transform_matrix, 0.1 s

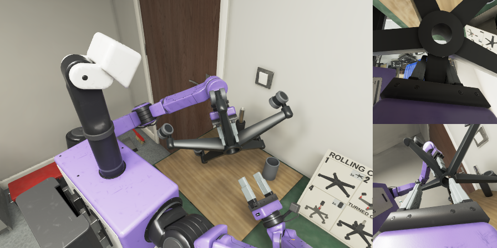R 402 -232 276, 37 84 40, 92 -25 -31, 68. L 476 -93 322, -24 -57 -79, 69 -67 27, 41. Base. Camera -94 -414 904, 57 55 -62, 68 -74 -3
right matrix: 0.161 0.917 0.365 0.402 -0.479 -0.251 0.841 -0.232 0.863 -0.311 0.399 0.276; gripper: 0.068
left matrix: 0.683 0.689 -0.242 0.476 0.476 -0.672 -0.567 -0.093 -0.554 0.272 -0.787 0.322; gripper: 0.041
base: 0.000 0.000 0.000

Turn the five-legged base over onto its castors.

right matrix: 0.157 0.918 0.364 0.400 -0.479 -0.251 0.841 -0.231 0.864 -0.306 0.401 0.277
left matrix: 0.573 0.790 -0.216 0.472 0.475 -0.535 -0.698 -0.098 -0.668 0.298 -0.682 0.356; gripper: 0.031
